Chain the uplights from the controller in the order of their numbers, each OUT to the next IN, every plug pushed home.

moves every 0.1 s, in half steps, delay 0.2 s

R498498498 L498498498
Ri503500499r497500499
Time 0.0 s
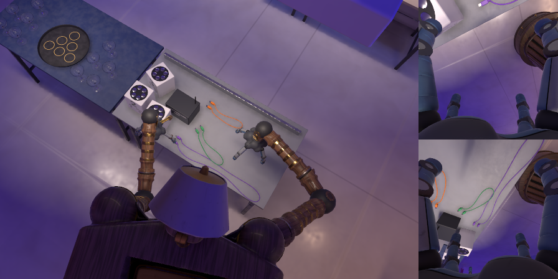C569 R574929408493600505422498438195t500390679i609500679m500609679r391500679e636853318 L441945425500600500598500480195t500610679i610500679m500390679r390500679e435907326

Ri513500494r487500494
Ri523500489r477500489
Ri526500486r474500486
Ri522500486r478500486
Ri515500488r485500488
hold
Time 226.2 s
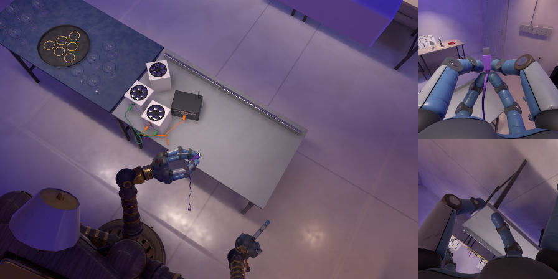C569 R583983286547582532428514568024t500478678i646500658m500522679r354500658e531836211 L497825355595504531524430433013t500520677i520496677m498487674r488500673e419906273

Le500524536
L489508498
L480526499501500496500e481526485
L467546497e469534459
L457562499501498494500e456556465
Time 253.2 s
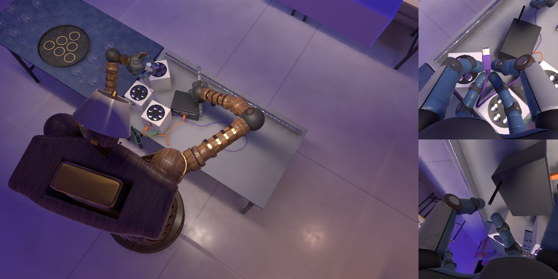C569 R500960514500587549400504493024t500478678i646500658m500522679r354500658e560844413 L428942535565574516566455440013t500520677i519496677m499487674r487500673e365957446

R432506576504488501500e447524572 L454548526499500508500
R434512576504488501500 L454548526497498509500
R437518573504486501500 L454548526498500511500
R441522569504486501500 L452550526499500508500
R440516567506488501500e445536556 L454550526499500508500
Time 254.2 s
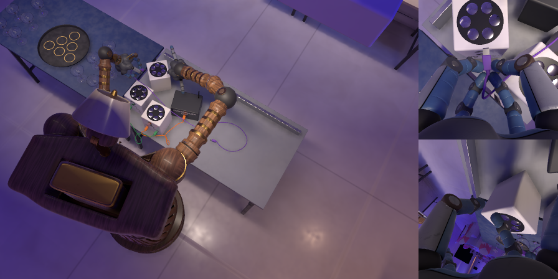C569 R463966555486584552405503469024t500478678i646500658m500522679r354500658e529857445 L402971550553584512572463441013t500520677i519496677m499487674r487500673e357957447

R449510561504492501500 L464564526500500510500
R460518549504492501500 L471570523501500508500
R478528526e461538519 L481582517499500506500
R495532505 L490590514499500506500
R502518498 L500594510
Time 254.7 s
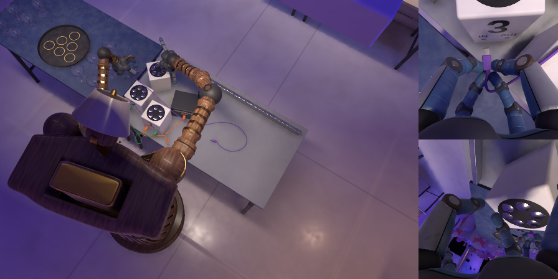C569 R450970570481583553408503462024t500478678i646500658m500522679r354500658e515866453 L392991557547588509574467441013t500520677i519496677m498487674r488501673e355956449

R503506495502500500500 L511588506503500504500
L521564503
L529536503503498504500
L531514505
L529502503
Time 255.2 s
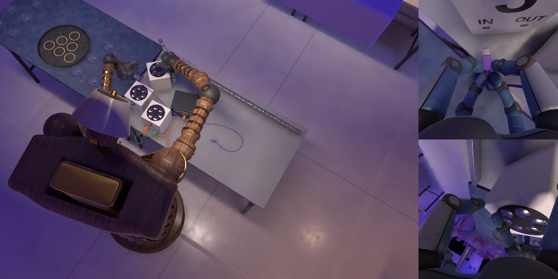C569 R450973570481582554408504462024t500478678i646500658m500522679r354500658e514868453 L396999560544589509575469441013t500520677i519496677m498487673r488501673e356956449

L518496501
hold
hold
L502498498
hold
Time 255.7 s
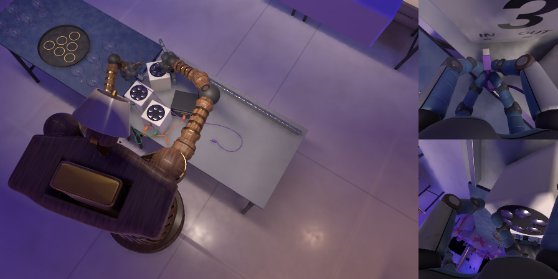C569 R450973570481582554408504462024t500478678i646500658m500522679r354500658e514868453 L400999561544589509575470441013t500520677i519496677m498487673r488501673e358955450

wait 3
R501498496
L506498497
R501498494
hold
hold
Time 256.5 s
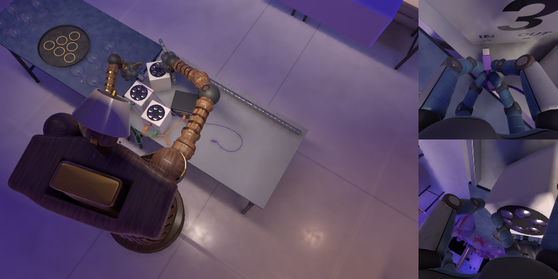C569 R450973570481582554408504462024t500478678i646500658m500522679r354500658e514868453 L400999561544589510575470441013t500520677i519496677m498487673r488501673e358955450

hold
R502504498 L510496496502504500500
R502510498 L516494497502508502500
R501514496 L516496499502508502500
R501514496 L512498500
R499514496 L510498498
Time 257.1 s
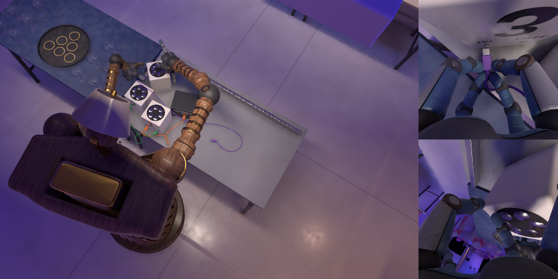C569 R450975570481582554408504462024t500478678i646500658m500522679r354500658e514870453 L403999561543590509573471438013t500520677i519496677m498487674r488501673e359955451

R502516498m502501501 L510496500
Rm503503502 L510498500e498494511
R506512499m504504503 L508500501
Rm505505504 L506500501
Rm506506504 L506498501
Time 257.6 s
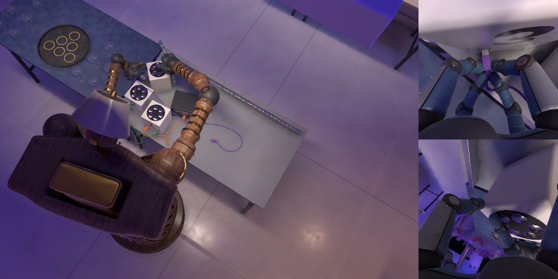C569 R449977569480582554408503461020t500478678i646500658m496518676r354500658e514871453 L405999561543590509573471438012t500519677i519495677m498487673r487501673e358954451

Rm507507504
Rm508508505
Rm508508505
Rm509509505 L510498500502500498500
Rm510509505 L515498504
R504514499m510510505 L515500504501500496500
Rm511510505 L517500503
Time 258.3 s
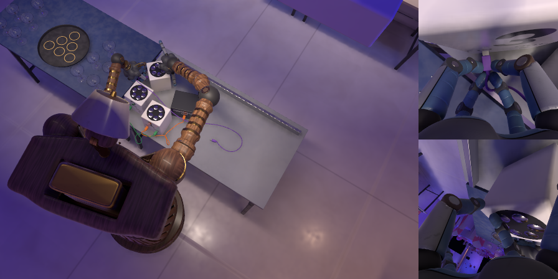C569 R449976569480582554408503461021t500478678i646500658m497519677r354500658e514871452 L406999561544589509572470438012t500519677i519495677m498487674r487500673e359954452

Rm511511506 L519500505
Rm511512506 L521498507
Rm511512506 L523498506
Rm512513506 L523498506
Rm512514506
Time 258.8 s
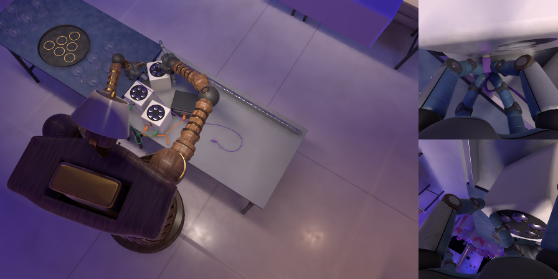C569 R449976569480581554408503461021t500478678i646500658m498519677r354500658e514872453 L407999562545589509572469438012t500518676i516492675m499486674r487501673e359953453

Rm512515506
Rm513515506 L509498503
Rm513515506 L504498501
Rm513515507 L500498500
Rm514515506 L496498501
Rm514515506 L492498499
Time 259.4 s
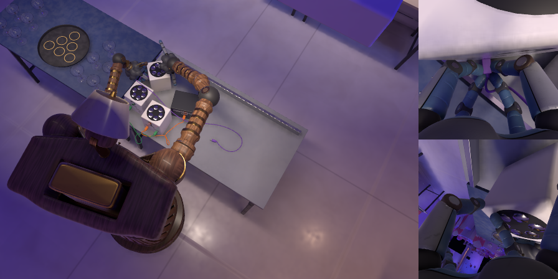C569 R450976569480581554408503462022t500478678i646500658m498521678r354500658e514871452 L408999562546589509572469437013t500518676i516492675m498485674r486501674e360954452

L489498498
Rm515514506
hold
Rm516513505
hold
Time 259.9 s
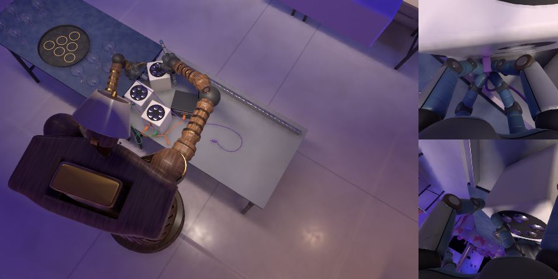C569 R450976570479581554408502462024t500478678i646500658m498522679r354500658e515871452 L407999562546588509572470437013t500519677i517494676m500487674r487502674e359954452

R499516496
R501498494m516513505 L498500498
R500478490m516513505e498482502 L500500500
R499454480e508462499 L500498500
R504436473m510506501e519452493 L500496498i491504495m500505498r504498498
R512426463m493493497 Lt500496498i495504497m500501500r500498500
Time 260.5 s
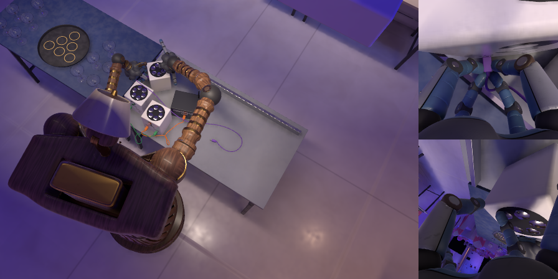C569 R450971568480582554408503462035t500478678i646500658m513533684r354500658e516866452 L407999562546588509572469437013t500520677i517495676m500487674r487502674e359954452

R515426455m489489496 L498498498t500502500i503504501m500493503r492498503
R511438460m488490496 Lt500506502i509504503m500487505r487498505
R507456470m492494497e518472487 L495498497t500507502i509504503m500487504r487498505
R504478485e505486495 L495500497i509505502r488499504
R501492494 L493498497r491499503
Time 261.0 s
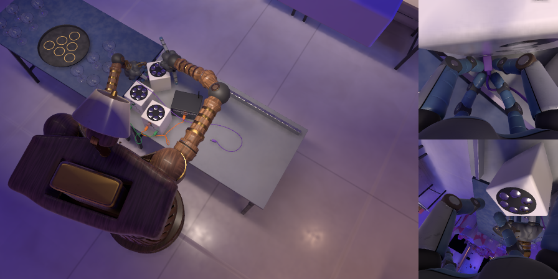C569 R453954559481582555408504462025t500478678i646500658m502523679r354500658e526852446 L407999562546588509572470437029t500525679i524498678m500477678r478501677e359954452

L493484497i504503501r493499502
L495466495t500499500i503502501
L495454495i501501501r496499501
R501498496 L493446495i499499500r501500500
L487434496r503500499
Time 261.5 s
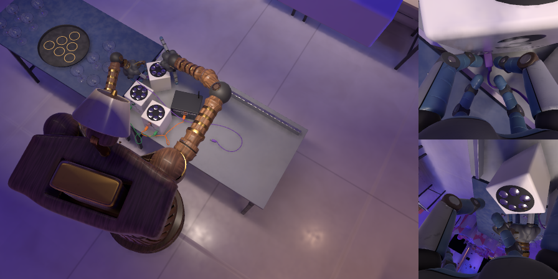C569 R454953559481582554408504462024t500478678i646500658m500522679r354500658e526851446 L405999562546588510572470437034t500527679i529502679m500473679r469500680e358954451

L483426495i498499499r504500499
L479418495
L477412496
L477416494
L481428493
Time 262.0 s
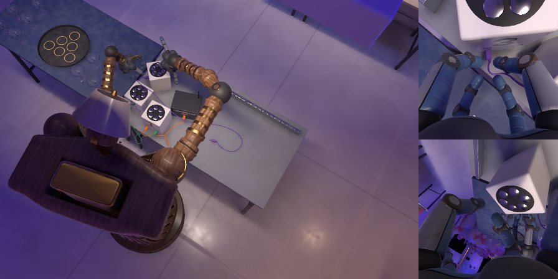C569 R454953559481582554408504462024t500478678i646500658m500522679r354500658e526851446 L400984561546588510572470437034t500526679i527501679m500473679r473500679e357953454

L485444496
L489460498
L495480497
hold
hold
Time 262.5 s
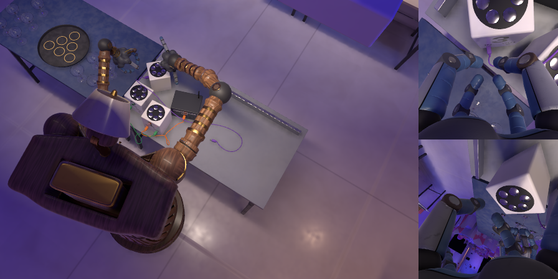C569 R454953559481582554408504462024t500478678i646500658m500522679r354500658e526851446 L396971560546588510572470437034t500526679i527501679m500473679r473500679e356950457

B499500501
B491501505
B476502514
B461503522
B452503528
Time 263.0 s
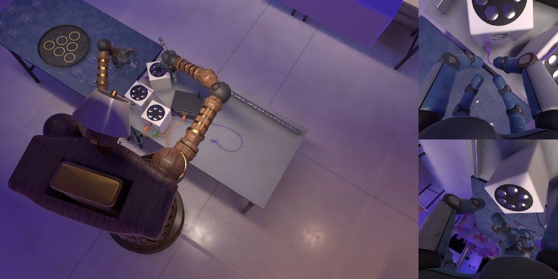C569 R449955557479582553408503460024t500478678i646500658m500522679r354500658e523851444 L391972556545589510573470439034t500526679i527501679m500473679r473500679e352950452

B449504529
B453504527
L505504505 B464503521
B480501513
hold
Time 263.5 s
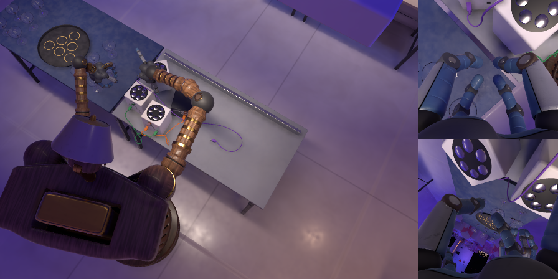C569 R417952534475582552413504451024t500478678i646500658m500522679r354500658e503851432 L360970528545588515579469446034t500526679i527501679m500473679r473500679e333950423

hold
hold
hold
hold
hold
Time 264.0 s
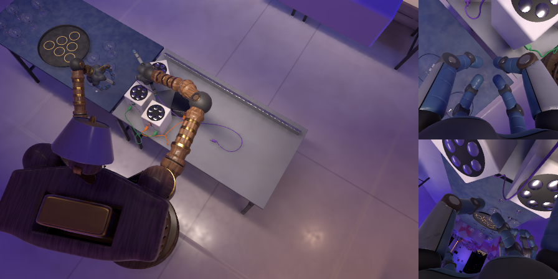C569 R417954535474582551413503450024t500478678i646500658m500522679r354500658e503851432 L360972529544589515579469447034t500526679i527501679m500473679r473500679e332950421

hold
hold
hold
hold
R515498479500498498500 L501474496
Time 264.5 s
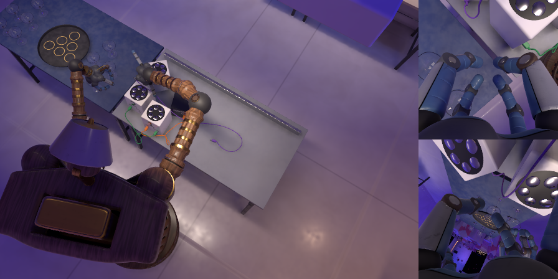C569 R416953534474582551413504450024t500478678i646500658m500522679r354500658e502851431 L359971528544588515579469447034t500526679i527501679m500473679r473500679e332950421

R534500462501494494500 L505452493
R552502447500492490500e539484477 L528442483499496494500
R564506436498490488500e542474473 L554446473498492488500
R571506429498490488500e549470465 L573458463497488484500
R575506427498488488500e551476463 L586468459495488481500
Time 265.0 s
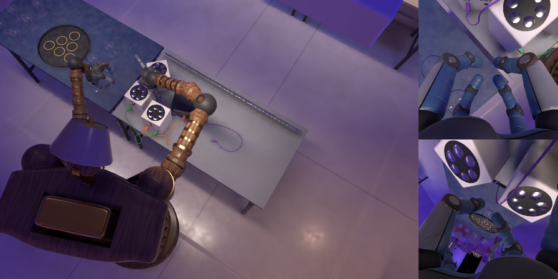C569 R427954524477584550417510446024t500478678i646500658m500522679r354500658e511846426 L365960525548586516579466450034t500526679i527500679m500473679r473499679e335950422

R577508424496488487500e546472462 L590474456494488479500
R575508425496488487500e544472460 L592474456494488479500
R573508425496488487500e542470459 L590476455494488479500
R573508425496488487500e547488456 L590474455494488477500
R573506427496488487500e560502445 L588476455492488477500
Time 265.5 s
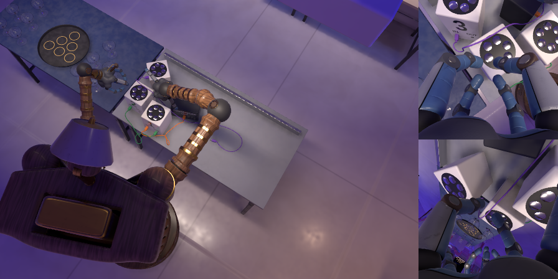C569 R448957505482587546425519436024t500478678i646500658m500522679r354500658e526837414 L390952515561577520577449462034t500526679i527500679m500473679r473499679e344956413

R575508427496486487500e555500444 L588476457492488479500
R575512427494486489500e553506442 L590474456494490477500
R573514429494488489500e546502446 L590474455492490477500
R574520431492488487500e533492454 L588476455492490477500
R574524435490486488500e536508451 L588476457492490477500
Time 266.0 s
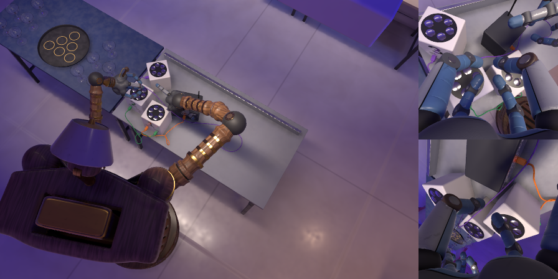C569 R470960485487590542436525427024t500478678i646500658m500522679r354500658e543837398 L417945503573565522568432474034t500526679i527500679m500473679r473499679e351961404

R573532439488486488500e532512458 L586476457492492477500
R574540443486486488500e528518463 L588474457492492477500
R574544447484486489500e525526467 L588476457492492477500
R573550451482486491500 L588474455490492477500
R569554454482486491500 L586474455490492477500
